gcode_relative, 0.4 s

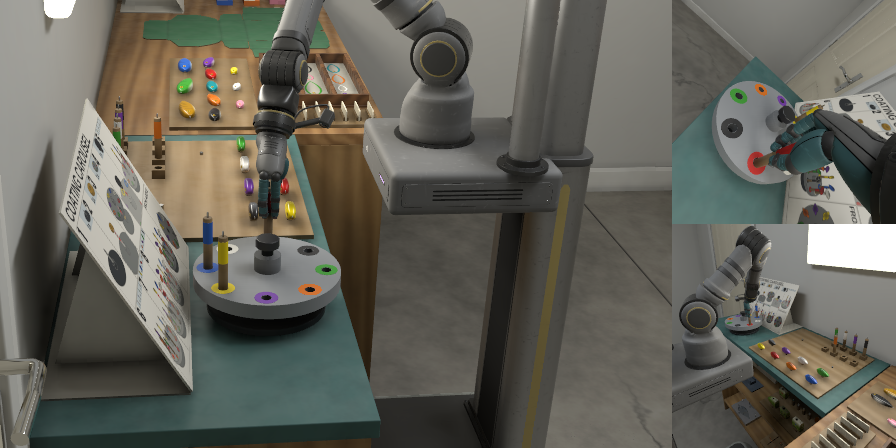R 390 310 122, 4 0 -100, 29 96 1, 5, tips 12 30 105, 20 45 106, 5 50 106. Base. Camera 529 1759 785, -15 -89 -43, -99 14 5

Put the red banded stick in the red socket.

G91 G1 X0.0 Y0.2 Z-9.0 A0.0 B0.0 C-0.5 S7.8
M100 (thumb) 1.1 -8.1 2.0
M100 (index) 0.2 2.8 0.3
M100 (middle) 0.3 6.7 2.5
